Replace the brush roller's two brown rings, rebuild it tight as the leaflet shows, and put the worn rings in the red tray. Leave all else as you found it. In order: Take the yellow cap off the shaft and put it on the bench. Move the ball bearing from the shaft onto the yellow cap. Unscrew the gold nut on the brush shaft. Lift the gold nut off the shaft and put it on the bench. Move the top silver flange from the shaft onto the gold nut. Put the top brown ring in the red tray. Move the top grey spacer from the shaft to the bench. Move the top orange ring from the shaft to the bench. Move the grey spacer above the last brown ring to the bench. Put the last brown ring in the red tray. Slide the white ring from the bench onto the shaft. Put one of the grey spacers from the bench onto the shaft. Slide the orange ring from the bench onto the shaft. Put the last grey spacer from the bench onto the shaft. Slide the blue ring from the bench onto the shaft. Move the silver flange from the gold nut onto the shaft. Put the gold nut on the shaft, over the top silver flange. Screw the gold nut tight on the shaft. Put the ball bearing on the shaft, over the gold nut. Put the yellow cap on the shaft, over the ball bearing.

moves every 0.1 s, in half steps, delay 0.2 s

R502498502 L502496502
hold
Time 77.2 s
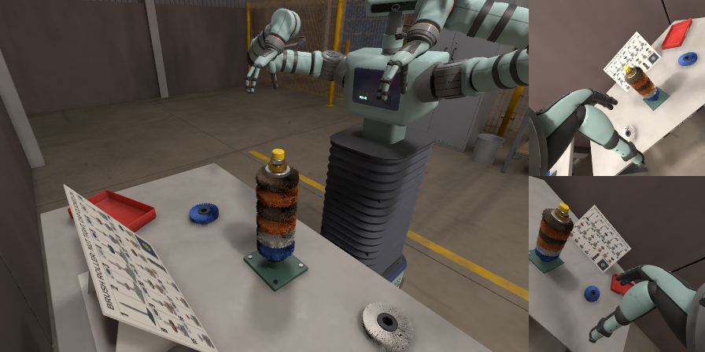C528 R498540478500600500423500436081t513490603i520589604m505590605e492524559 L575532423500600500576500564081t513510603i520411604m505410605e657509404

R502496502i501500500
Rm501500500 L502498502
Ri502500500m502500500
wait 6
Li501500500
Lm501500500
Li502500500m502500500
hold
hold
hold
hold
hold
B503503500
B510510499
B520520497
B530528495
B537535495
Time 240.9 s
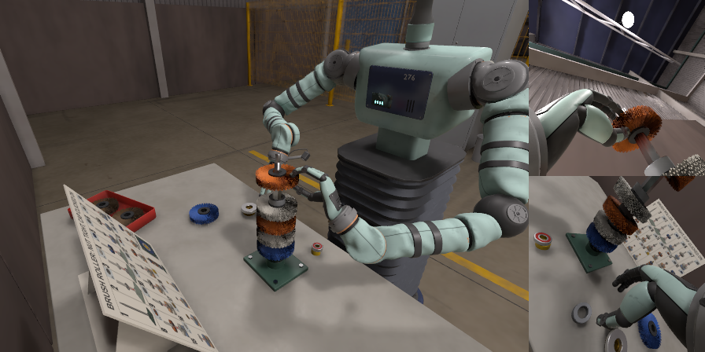C528 R506621443500600500447500415052t513507605i520572605m505571605e509575537 L516574391414500551500600500017t513475603i520445605m505445604e623585374

R502510502
hold
hold
hold
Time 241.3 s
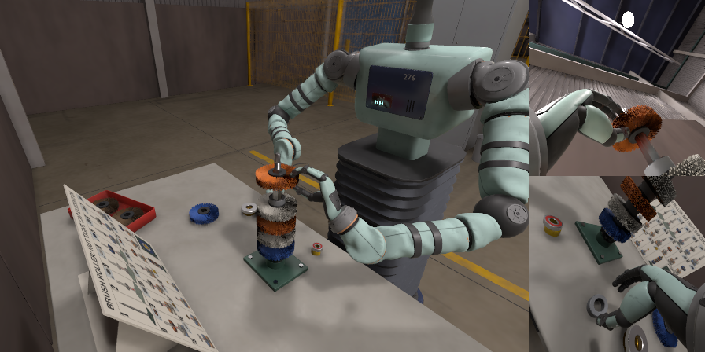C528 R507631444500600500446500416052t513507605i520572605m505571605e513579538 L516574391414500551500600500017t513475603i520445605m505445604e623585374

R500518500
R500538500
R500542502
R500536502500500500500
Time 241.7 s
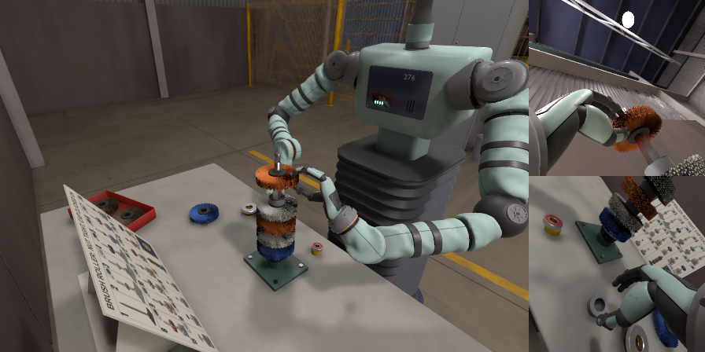C528 R507632444500600500446500416052t513507605i520572605m505571605e514579538 L516574391414500551500600500017t513475603i520445605m505445604e623585374

R502520502
hold
R502498500
Rt500503500i500497500m500497500
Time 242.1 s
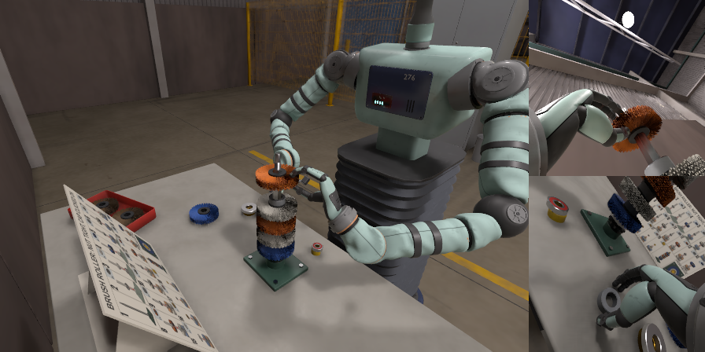C528 R506640444500600500447500415052t513507605i520572605m505571605e516582537 L516574391414500551500600500017t513475603i520445605m505445604e623585374

Rt500508500i500491500m500492500
Rt500512500i500488500m500488500
Rt500511500i500488500m500488500
Rt500510500i500495500m500495500
Rt500504499i499498499m500499499
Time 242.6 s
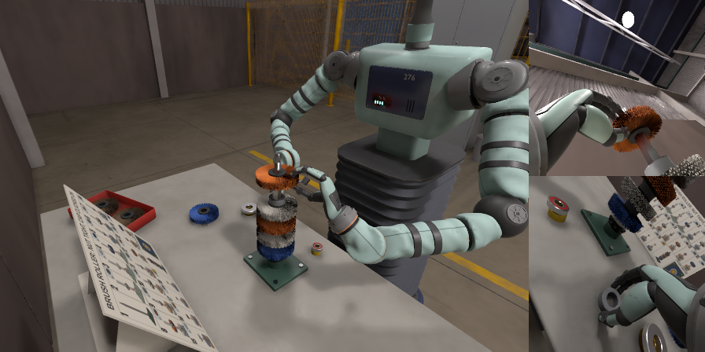C528 R507640444500600500447500415038t513513605i520564605m505564605e516582537 L516574391414500551500600500017t513475603i520445605m505445604e623585374

Rt501514497i498495499m500495498
Rt502523493i498489497m500490496
Rt502524493i499488497m500489496
Rt502525493i499485497m500487496
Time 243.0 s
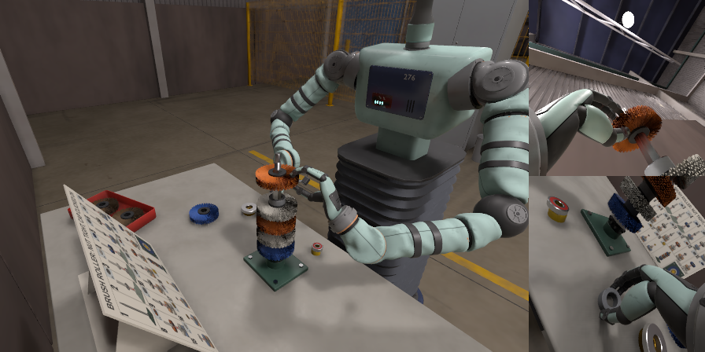C528 R507640444500600500447500415034t512515605i520562605m505562606e516582537 L516574391414500551500600500017t513475603i520445605m505445604e623585374

Rt502524493
hold
hold
R502466500
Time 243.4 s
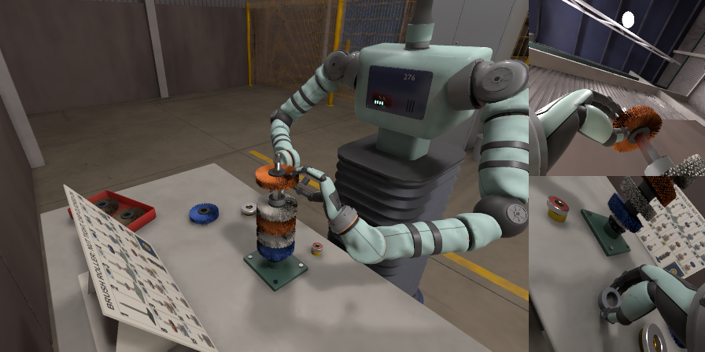C528 R507640444500600500447500415032t513517604i521561605m505561605e516582537 L516574391414500551500600500017t513475603i520445605m505445604e623585374

R500434498
R495408487 Lt501481493i498511497m500511495
R489390475502502502500
R487382466501504504500e459466456
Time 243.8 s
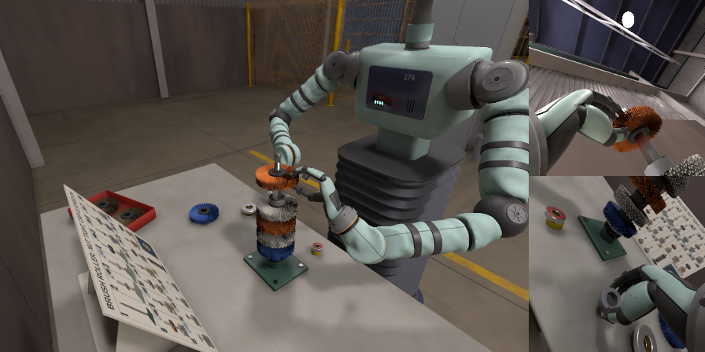C528 R507633444500600500447500415032t513516605i521561606m505561605e514580538 L516574391414500551500600500017t513475603i520445605m505445604e623585374

R486380462501504504500e457462447
R486380460501506504500e456458439
R486378460501506504500
R488380460501508504500
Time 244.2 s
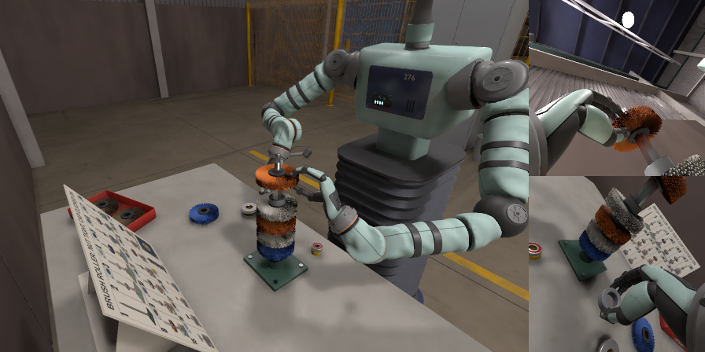C528 R503609437497600500445499417032t513516605i521561606m505561605e506573530 L516574391414500551500600500017t512475603i519445605m505445604e623585375

R491380459499510504500
R494380456500510502500
R496382452500508498500
R505388444499508496500
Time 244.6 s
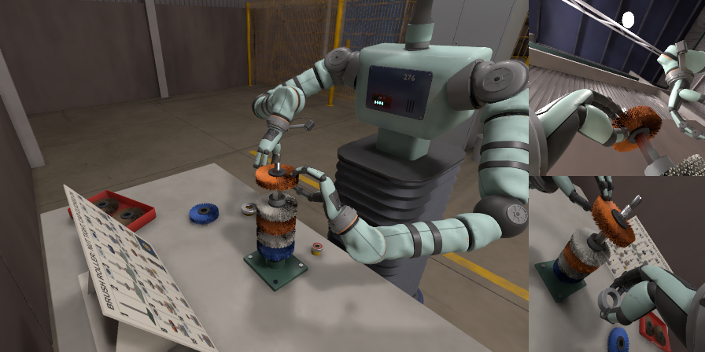C528 R500583428494600501440497420032t512516605i521561606m505561605e497561515 L516574391414500551500600500017t512475603i519445605m505445604e623585374

R513396433497508493500t503525492
R520410420497508493500
R526428414497506495500
R523460423e528474420
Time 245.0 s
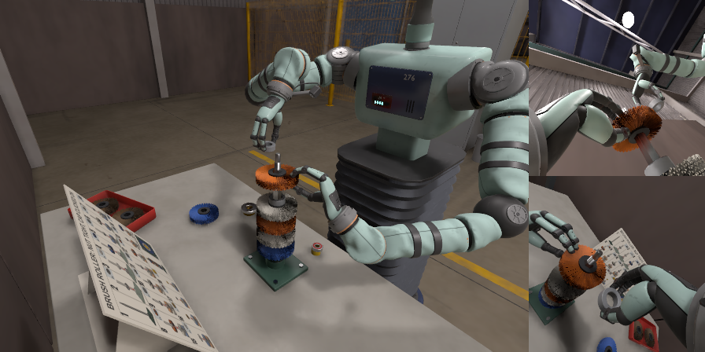C528 R501559415497600501435499424032t513516604i521561606m505561605e493544497 L516574391414500551500600500017t512475603i519445605m505445604e623585374

R520494441498500500500e528500441
R511524468e519522471
R504542491
R502550502
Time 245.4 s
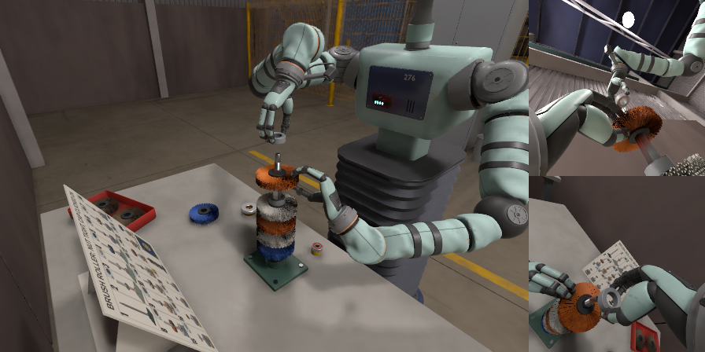C528 R506550398500600501432501426032t513516604i521561606m505561605e498536480 L516574391414500551500600500017t512475603i519445605m505445604e623585374

R501554504
R501550504
R501544504t503519495i498489497m500491497
R502528502t501506499i499496499m500497499
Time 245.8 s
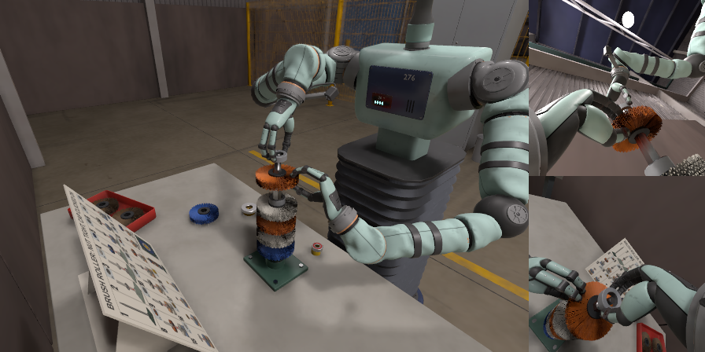C528 R506559396500600500433500426032t513517604i521561606m505561605e500543480 L516574391414500551500600500017t512475603i519445605m505445604e623585374

Rt500499500i500501500m500501500
hold
Rt500499500i500502500m500502500
Rt500499500i500503500m500502500
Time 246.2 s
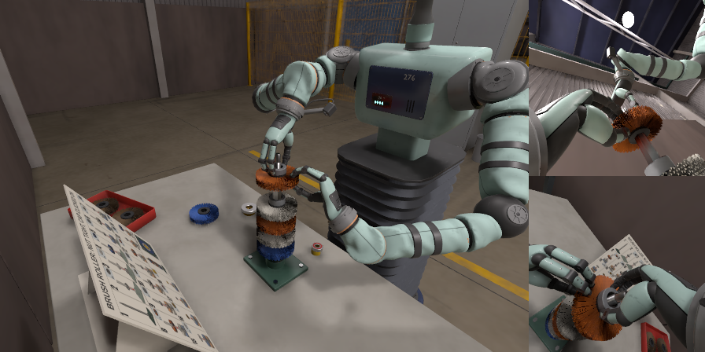C528 R506568396500600500433500426034t513515604i521562605m505561605e500548482 L516574391414500551500600500017t512475603i519445605m505445604e623585374

Rt500496500i500506500m500506500
Rt500494500i500506500m500507500
Rt500496500m500505500
Rt500499500i499501500m500502500
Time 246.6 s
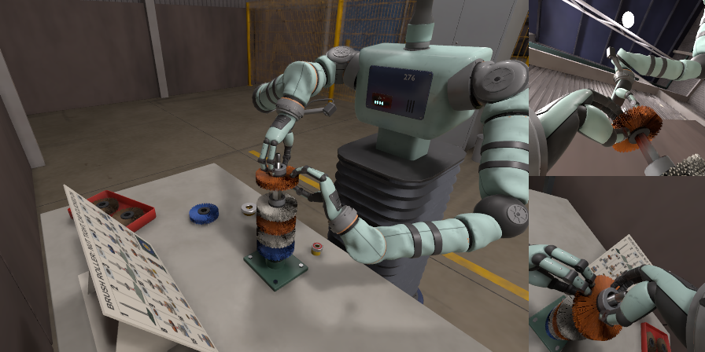C528 R506568396500600500433500426040t513513604i521566606m505565605e500548482 L516574391414500551500600500017t512475603i519445605m505445604e623585374

hold
hold
R501466504 L502518502
R501438504 L502540502
R502430502 L502542502
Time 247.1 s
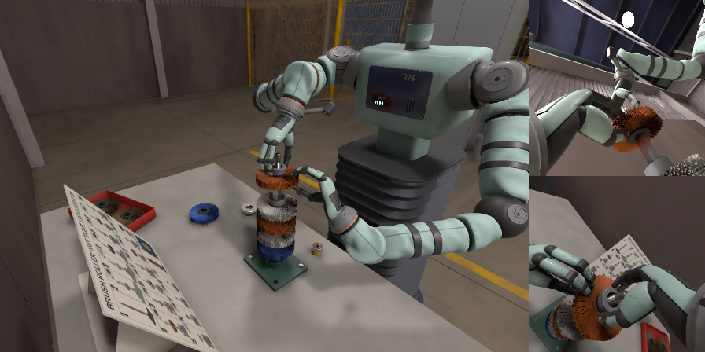C528 R506568396500600500433500426047t513509604i520569606m505569605e500548482 L516574391414500551500600500017t512475603i519445605m505445604e623585374

R497438505m500499500 L502534502
R481472518 L502520502
R463512537
R444540555500502500500e485544558
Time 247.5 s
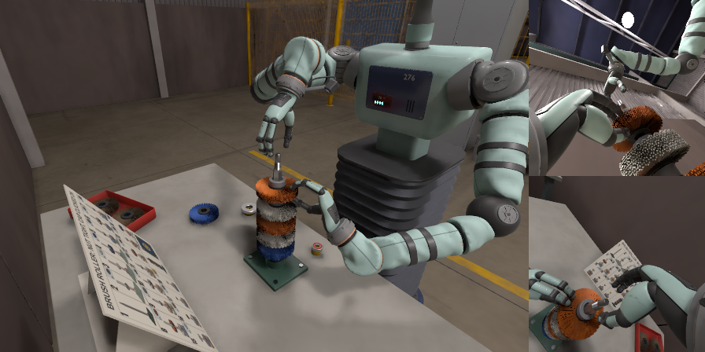C528 R506556397500600500433500426047t513509604i520569606m505569605e499539480 L516582391414500551500600500017t512475603i519445605m505445604e621587377

R432556567500506500500e486554573
R429566570500510500500e489552577
R429568570500512500500
R429566570500514500500
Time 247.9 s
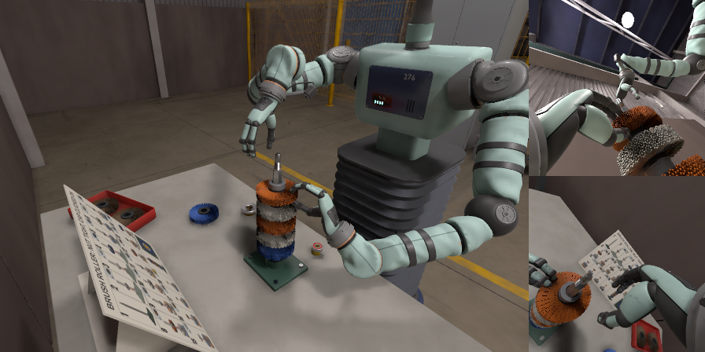C528 R494562407500600499431500428047t513509604i520569606m505569605e496546492 L516584391414500551500600500017t512475603i519445605m505445604e621587378

R429566570500516500500
R429566570500518500500 L502496502
R429568568502520502500
R429568568502524502500
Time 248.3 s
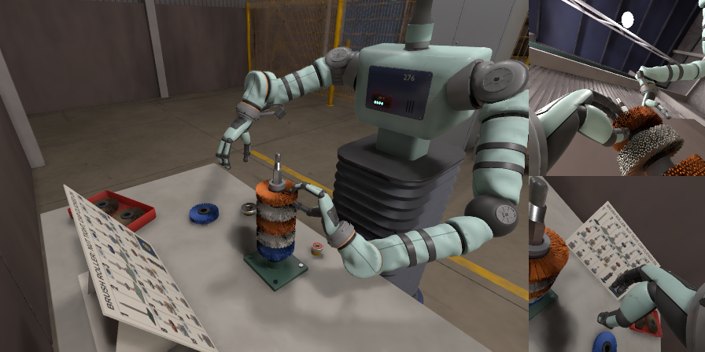C528 R478578422500600499424500435047t513509604i520569606m505569605e495555510 L516584391414500551500600500017t512475603i519445605m505445604e621587377

R430568566500526500500
R428568564500526500500
R429572562500526502500
R428574557500526502500
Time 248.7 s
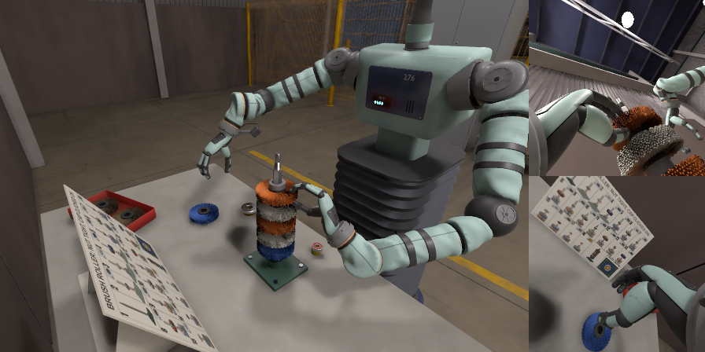C528 R462593437500600500414500449047t513509604i520569606m505569605e497561522 L516584391414500551500600500017t512475603i519445605m505445604e621587377

R432576548500524500500
R443578532500516500500
R459578519502508502500
R475574509
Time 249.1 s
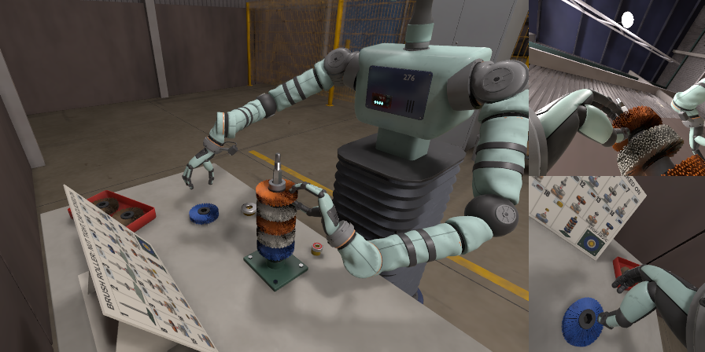C528 R446610450501600500406501466047t513510604i520569606m505568605e500565526 L516584391414500551500600500017t512475603i519445605m505445604e621587377

R494564501
R502536498
hold
R502498498
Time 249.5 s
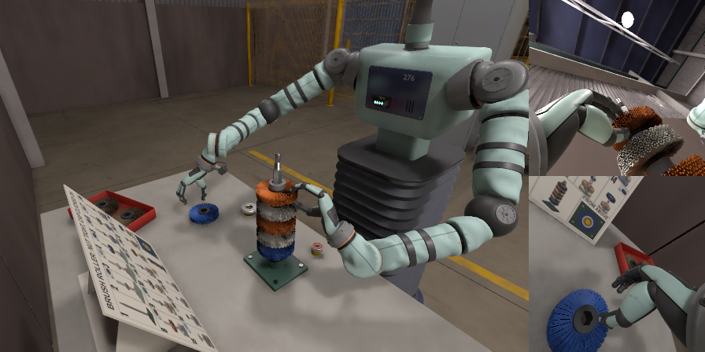C528 R439627452500600501405501470047t513510604i520569606m505568605e502570521 L516584391414500551500600500017t512475603i519445605m505445604e621587377

R502496498
hold
hold
hold
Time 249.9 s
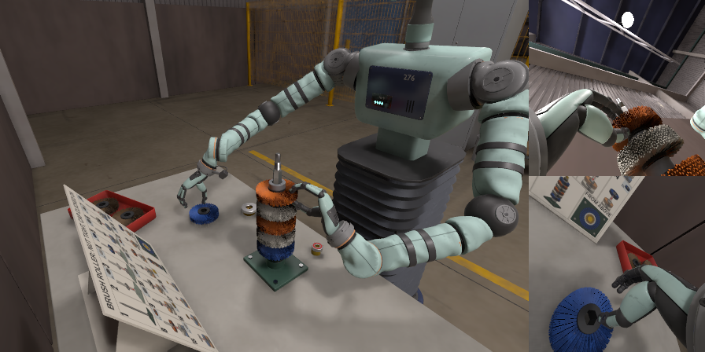C528 R440629452500600500405500470047t513510604i520569606m505568605e503571521 L516584391414500551500600500017t512475603i519445605m505445604e621587377

hold
Lt502480493m500510496
R502496498
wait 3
R499518496498496500500 Lt501490497i499505498m499505498
R496538491498494500500 Lt500499500i500501500m500501500
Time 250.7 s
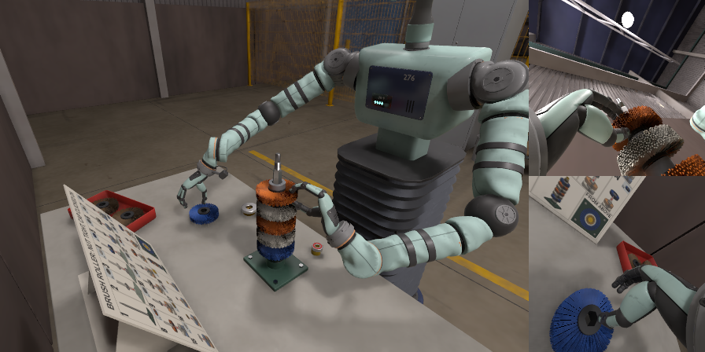C528 R440629452500600500405500470047t513510604i520569606m505568605e503571520 L516584391414500551500600500017t512475604i519445605m506445604e621587377

R495542493500496500500 Lt500501500i500499500m500499500
R500536498 Lt500501500i500498500m500498500
R502520500 Lt500501500i500497500m500497500
hold
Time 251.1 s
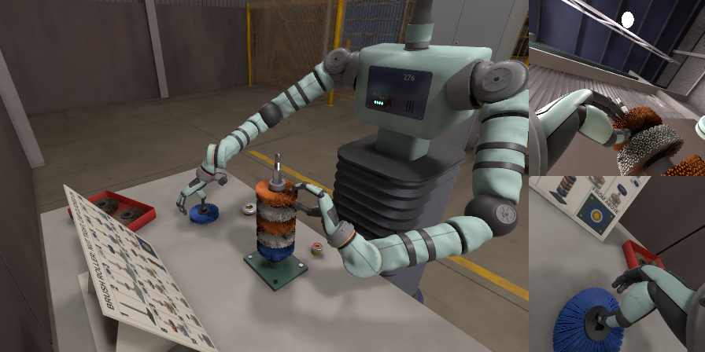C528 R439636450500600500406500467047t513510604i520569606m505568605e504572516 L516584391414500551500600500020t512478604i519445605m506444604e621587377

Li500499500m500499500
Rt500503500i500497500m500497500
Rt500509500i500492500m500491500 Lt500500499
Rt500512500i500488500m500488500
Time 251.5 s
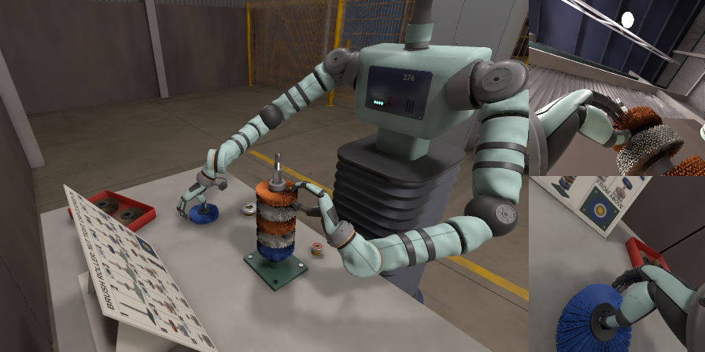C528 R439639450500600500406500467047t513510604i520569606m505568605e504573515 L516584391414500551500600500024t512479604i519442605m506442604e621587377

Rt500505500i500495500m500498500
Rt500508499i500498499m500497498
Rt501517496i499495498m500493497
Rt501516496
Rt501517496i499491498m500490497
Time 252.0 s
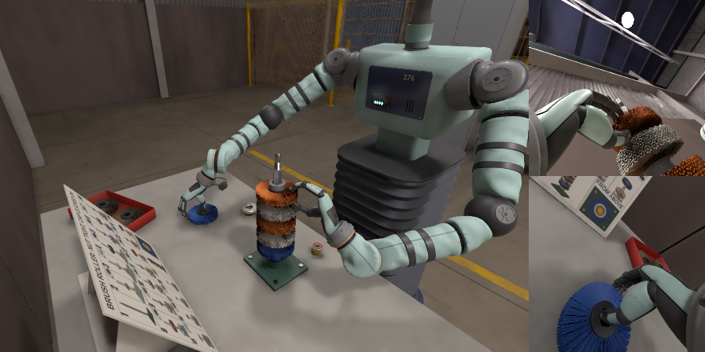C528 R439639450500600500406500467034t513515605i520561606m505563606e504573515 L516584391414500551500600500024t512479603i519442605m506442604e621587377

Rm500489497
hold
hold
R504466501 L521496490t500502501i500498500m500499500
R504434501 L537494480
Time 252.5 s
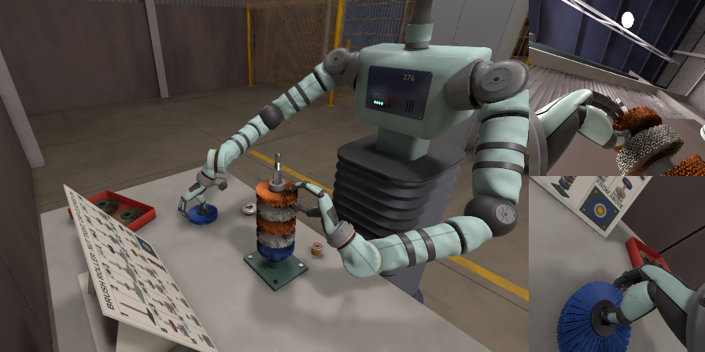C528 R439639450500600500406500467032t513517604i520561605m506562605e504573515 L516584391414500551500600500024t512479603i519442605m506442604e621587377

R505406497500498500500t501518495e478468524 L535484483
R504388491500496500500t501521495i499490498m499489497e475458519 L523466491500498500500t501501500i500499500m500499500
R506380483500494500500t502523494i499489498m499488497 L513440497498498498500t501501500i500499500m500498500
R510376476500494498500t502524493m499487496 L506414499497498495500i500499500
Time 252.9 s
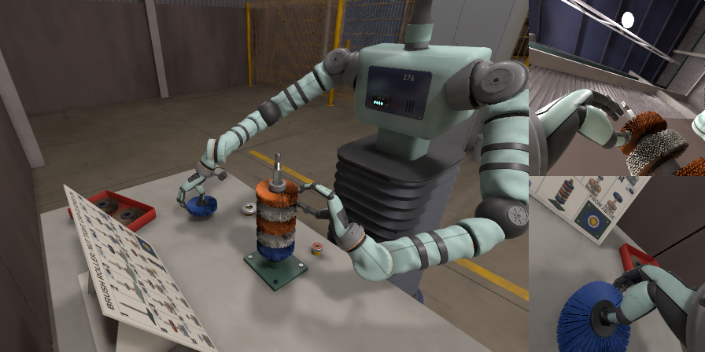C528 R439627450500600500406500466032t513517604i520561605m506562605e502569520 L521583388414500551500600500028t512481604i519440605m506441604e626587375

R513376470500494498500 L504400499500500500500t500501501m500498501
R516378465500494498500 L505398497503502505500i501499501
R519380461500492498500 L505414497501502504500t500501500
R524380458500492498500 L504436499
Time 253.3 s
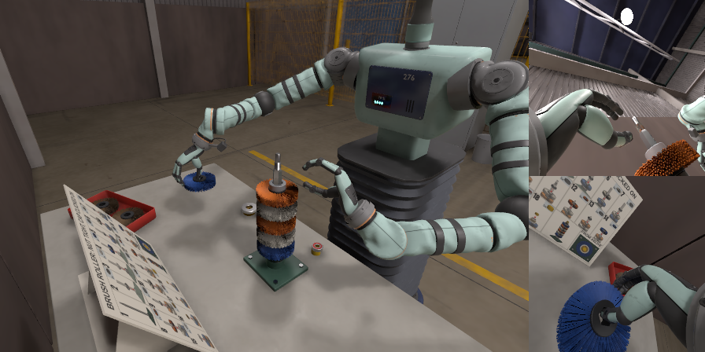C528 R441601445500600500407500462031t513517604i520561605m505561605e497560520 L523566387413502549502600499030t512482604i519439605m506439605e632582370

R529382455500492500500 L504464501502502502500
R531386452500492500500 L504486501
R536390451500492498500
R541392448500490498500
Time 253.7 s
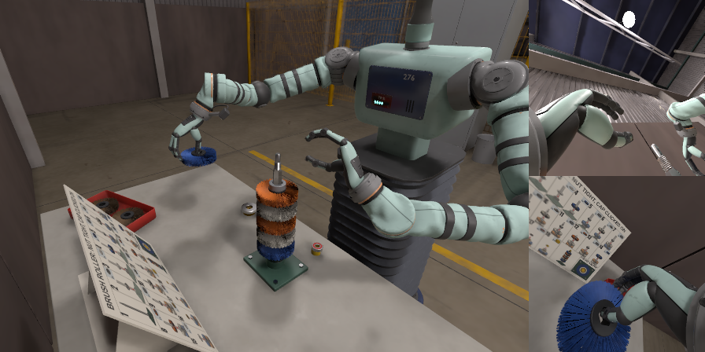C528 R444579437501600500409500458031t513517604i520561605m504561605e493550514 L523553387414501550501600500032t512483604i520439606m506438605e632579366

R548398443500490500500
R554404441500490500500
R565414439500488500500
R574428435500488500500
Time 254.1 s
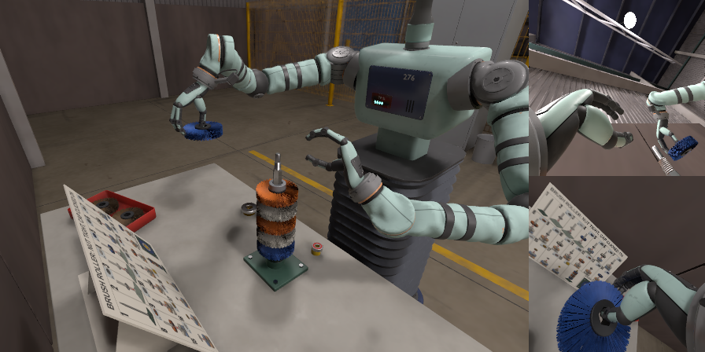C528 R453553424501600500413501451031t513517604i520561605m504561605e491539502 L523552387414500551500600500032t512483604i520439606m506438605e632579366

R587456434500490500500
R597486436500492500500
R597520444498492500500
R594546456498494502500
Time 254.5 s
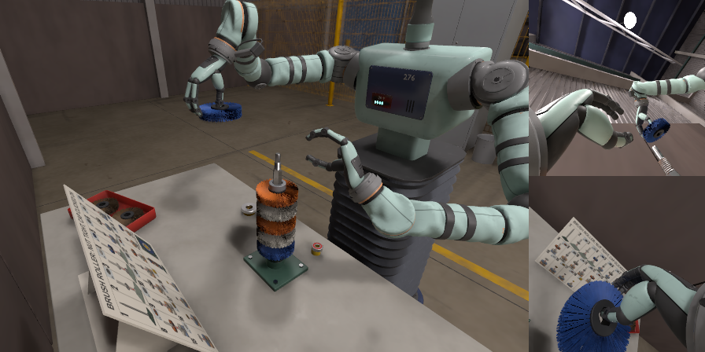C528 R469539409501600501417501444031t513517604i520561605m504561605e494529488 L523552387414500551500600500032t512483604i520439606m506438605e632579366

R588560463498496500500
R582556465500496500500
R566526470
R549496474
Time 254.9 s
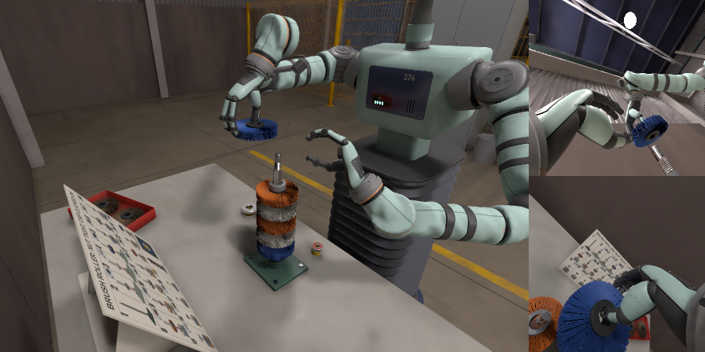C528 R490548398500600500420500440031t513517604i520561605m504561605e498533480 L523552387414500551500600500032t512483604i520439606m506438605e632579366

R528488486t500524493i498488497m501487496
hold
R501496504
hold
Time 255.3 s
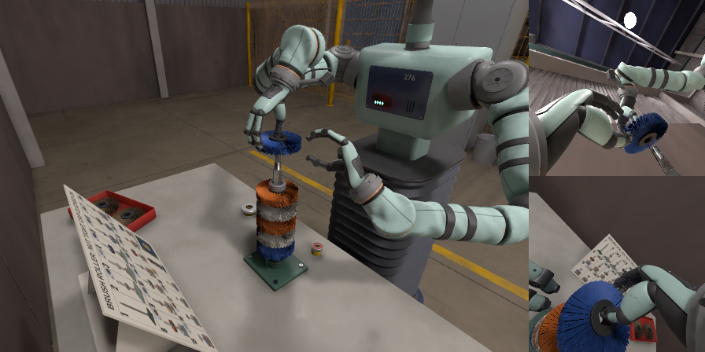C528 R501551392499600500420500439031t513517604i520561605m505561605e502534474 L523552386414500551500600500032t512483604i520439606m506438605e632579366

hold
hold
hold
hold
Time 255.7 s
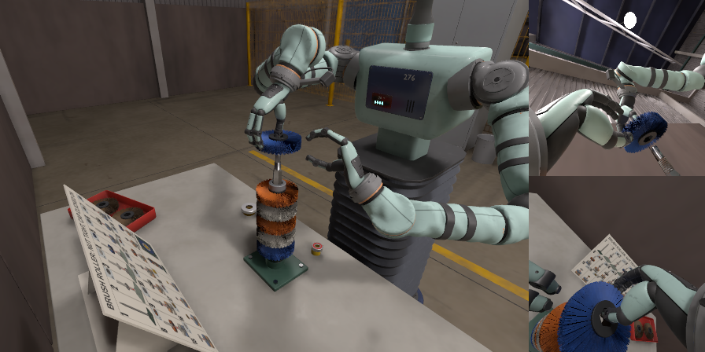C528 R501551392500600500421500439031t512517604i520561605m506562605e502534474 L523552387414500551500600500032t512483604i520439606m506438605e632579366

hold
R499496506
hold
Rt503524493
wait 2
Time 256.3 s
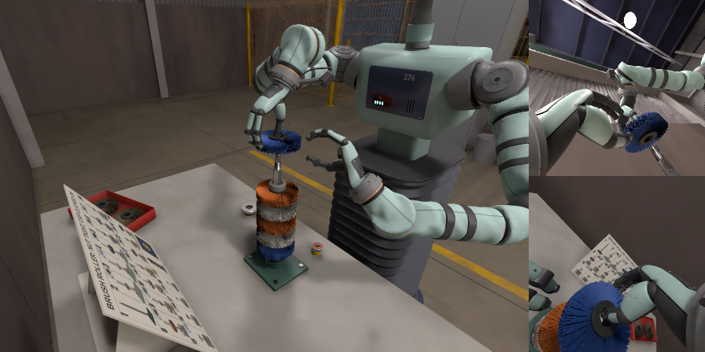C528 R500551392500600500421500439031t512517604i520561605m506562605e501534474 L523552387414500551500600500032t512483604i520439606m506438605e632579366

R503498503500494500500 L487496511
R504496501498490500500 L473496519
R502496502 L466498523
R502496502500498500500 L470498522
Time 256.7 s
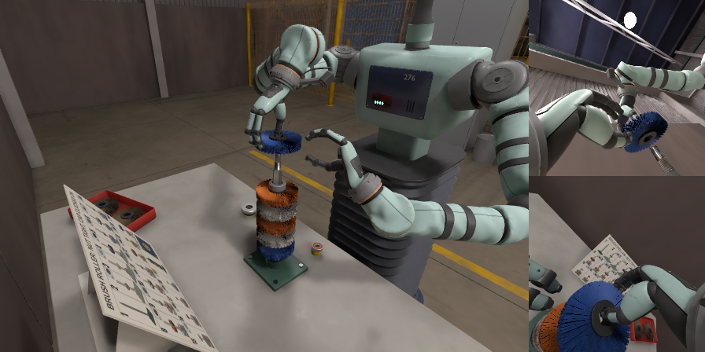C528 R501551392500600500422500438031t513517604i520561605m506562605e501534474 L522552387414500551500600500032t512483604i520439606m506438605e631579367

L484496515
hold
L502496502
Lt500497501i500505500m500503500
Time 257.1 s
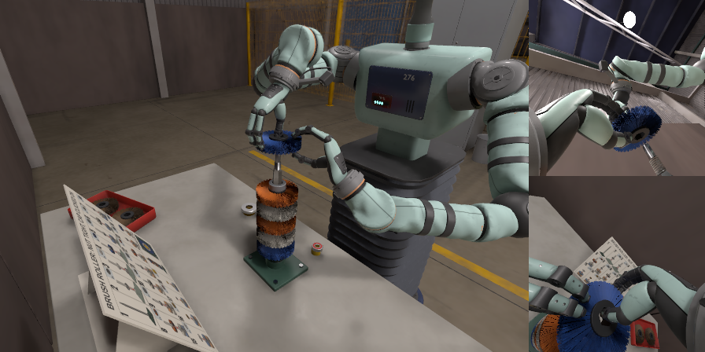C528 R501551392500600500424500436031t513517604i520561605m506562605e501534474 L516552391414500551500600500032t512483604i520439606m506438605e625580368

Lt500492501i500507500m500509500
Lt500490500i500507500m500505500
Lt500494500i500506500m500506500
Lt501495499i499504499m499503499
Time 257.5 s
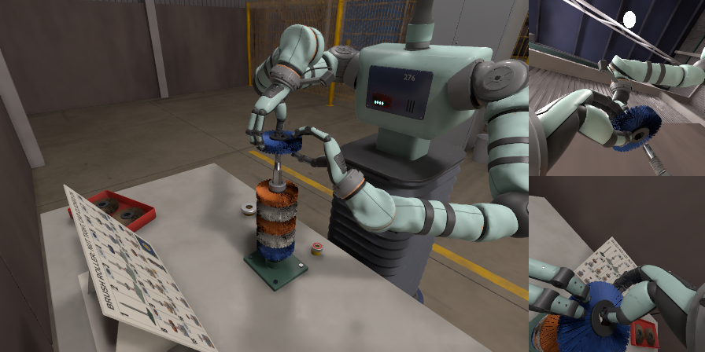C528 R501550392500600500423500436031t513517604i520561605m506562605e501534474 L516552391414500551500600500026t512480605i520443606m506442606e625580368

Lt502486496i498508497m499507497
Lt503477491i498511495m499510495
Lt503475490i498512496m500511495
Lt503475490i498513496m500511495
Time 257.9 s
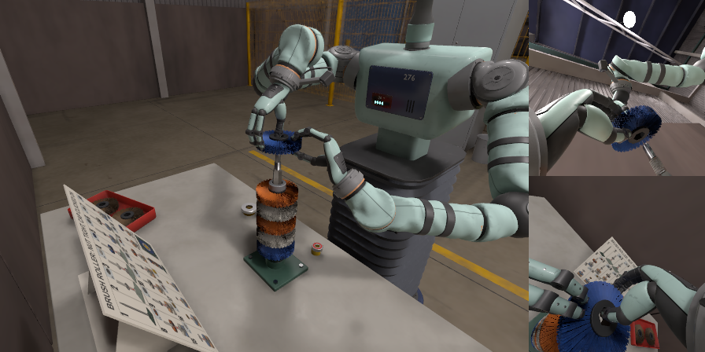C528 R501551392500600500423500436031t513517604i520561605m506562605e501534474 L516552391414500551500600500019t512477605i520446606m505445606e625580368

hold
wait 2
Rt501512498i499494499m499493498
Rt500501500i500499500m500499500
Rt500499500i500501500m500501500
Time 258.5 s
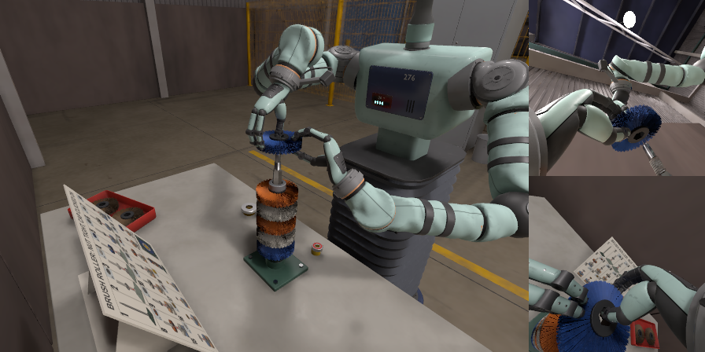C528 R501551392500600500424500436031t513517604i520561605m506561605e501534474 L516552391414500551500600500017t513476604i520446606m506446605e625580368

R501498504t500499500i500502500m501502500
Rt500499500i500502500m500502500
Rt500498500i500503500m500503500
Rt500495500i500505500m500505500
R502496502t499496500m500503500
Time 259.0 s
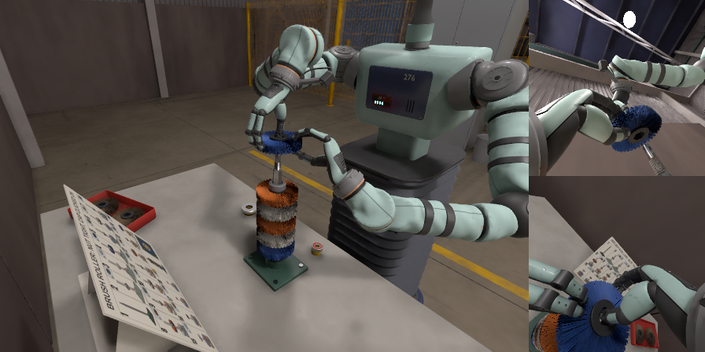C528 R501551392500600500423500436037t514514605i520563605m506564606e501534475 L516552391414500551500600500017t513476604i520446606m506446605e625580368

Rt499498500
hold
hold
hold
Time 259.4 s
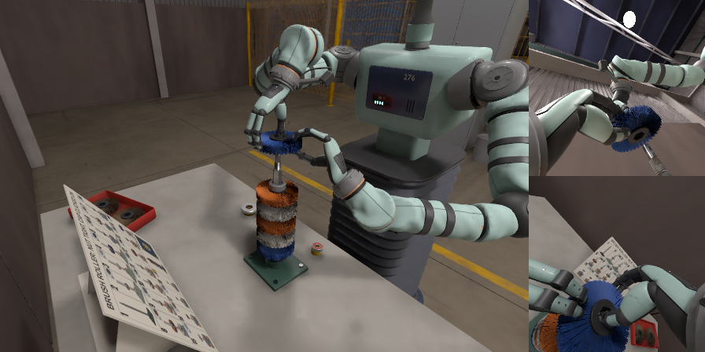C528 R501551392500600500423500436045t513510605i520568605m506568606e501534475 L516552391414500551500600500017t513476604i520446606m506446605e625580368

R499480506t500495500i500505500m500505500 L502524502
R495466513t500490500i500511500m500511500 L502550502t502476491
R484484535500500498500t500489500i500511500m499512500 L502554502
R470512561 L501548504
R457536582498500498500 L499542504
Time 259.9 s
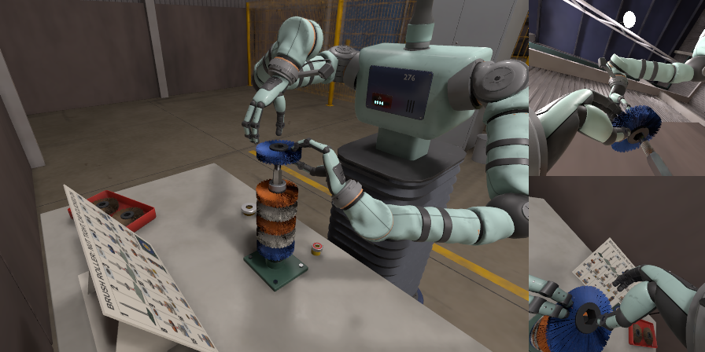C528 R500547394500600500423500436059t513504605i520575606m506575606e501532475 L516560391414500551500600500017t512476605i520446606m506446605e625581370

R454554596499498496500 L499536504
R455566599e479564602 L501536504
R460572596501498496500e492566601 L502536500
R468578589501496496500 L502522498
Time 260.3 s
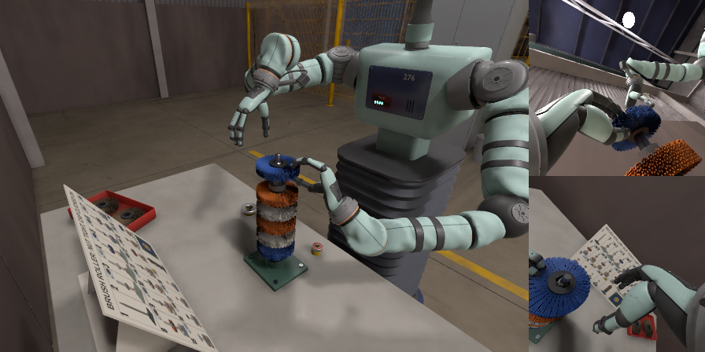C528 R490556412502600499424501435069t512499605i520580606m505580606e494540492 L516569391414500551500600500017t512476605i520446606m506446605e624584373

R474582588500494498500
R481588586500492498500 L504498501
R487590583502490498500
R496594579502488500500
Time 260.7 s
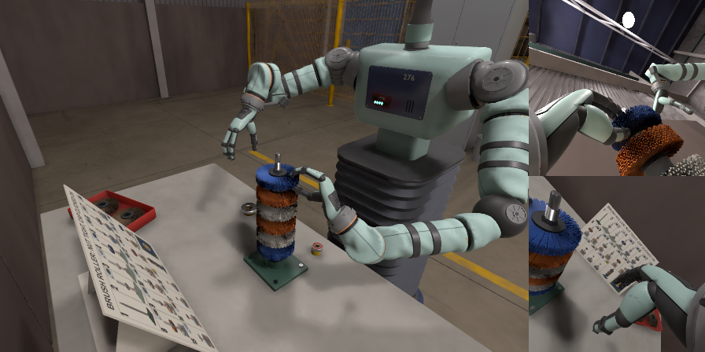C528 R483574431504600498427502432069t512498605i520580606m505580606e494553515 L516574391414500551500600500017t512476605i520446606m506446605e623585374

R504598573500486502500
R513600569500482502500
R520602566501478504500
R518604557501478504500e554536559
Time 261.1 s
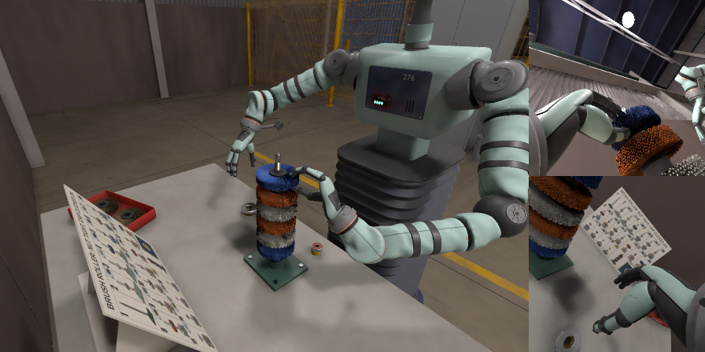C528 R483596448503600499434501425069t512498605i520580606m505580606e502564537 L516574391414500551500600500017t512476605i520446606m506446605e623585374

R513606544501482504500
R509594525499490504500
R506572510500496502500
R503540503
